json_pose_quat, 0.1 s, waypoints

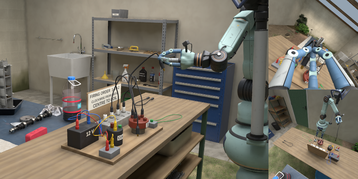R 354 342 1323, 98 18 -2, 18 -98 6, 0, tips 0 -14 148, 4 1 148, -5 2 149. Base. Camera -187 1554 1491, 48 -85 -24, -87 -50 3
{"arm": {"position": [0.354, 0.342, 1.323], "rotation": [0.039, -0.710, -0.086, -0.698], "gripper": 0.000, "thumb": [0.000, -0.014, 0.148], "index": [0.004, 0.001, 0.148], "middle": [-0.005, 0.002, 0.149]}, "base": [0.000, 0.000, 0.000]}

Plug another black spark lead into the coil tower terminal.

{"arm": {"position": [0.353, 0.341, 1.324], "rotation": [0.039, -0.711, -0.081, -0.697], "gripper": 0.023, "thumb": [0.000, 0.008, 0.137], "index": [-0.022, -0.013, 0.128], "middle": [0.022, -0.013, 0.128]}}
